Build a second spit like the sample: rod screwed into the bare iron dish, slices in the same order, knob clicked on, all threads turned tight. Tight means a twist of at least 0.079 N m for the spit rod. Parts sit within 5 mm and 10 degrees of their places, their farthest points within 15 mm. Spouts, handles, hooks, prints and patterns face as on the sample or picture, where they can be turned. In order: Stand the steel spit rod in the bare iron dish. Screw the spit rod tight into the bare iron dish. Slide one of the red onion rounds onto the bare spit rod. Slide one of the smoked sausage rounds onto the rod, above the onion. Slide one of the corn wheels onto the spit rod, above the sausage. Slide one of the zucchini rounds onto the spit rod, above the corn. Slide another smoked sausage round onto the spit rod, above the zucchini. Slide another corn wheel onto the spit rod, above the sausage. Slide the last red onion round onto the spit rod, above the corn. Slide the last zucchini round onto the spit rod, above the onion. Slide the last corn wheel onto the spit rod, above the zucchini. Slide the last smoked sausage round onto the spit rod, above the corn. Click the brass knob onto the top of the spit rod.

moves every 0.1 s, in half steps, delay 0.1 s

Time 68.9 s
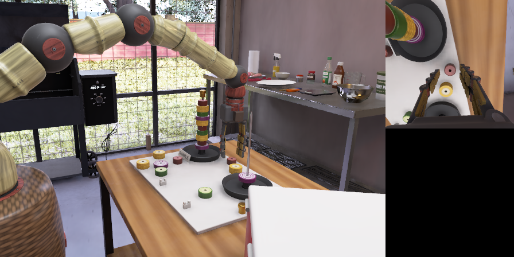C517 R539608528500600500596500530056e459497472

hold
hold
hold
hold
hold
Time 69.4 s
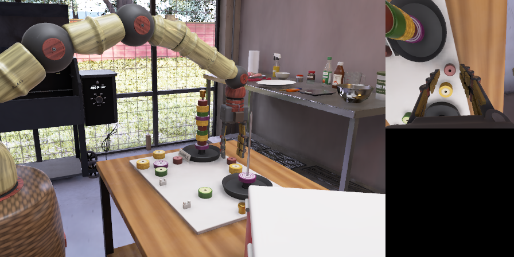C517 R539608528500600500596500530056e459497472

R498494494
hold
hold
hold
R500510497
